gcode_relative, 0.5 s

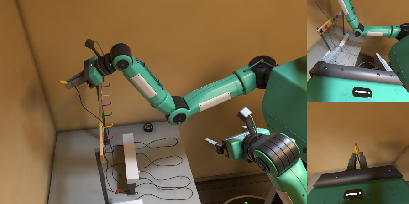R 832 -438 715, 83 -33 -45, -37 -93 1, 12. L 516 25 714, -15 -81 -56, -99 14 6, 110. Camera 983 425 1329, -37 -67 -64, -87 49 0

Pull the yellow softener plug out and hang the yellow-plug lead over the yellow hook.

T1 G91 G1 X-24.2 Y19.4 Z-115.8 A2.9 B8.1 C0.0 S0.0
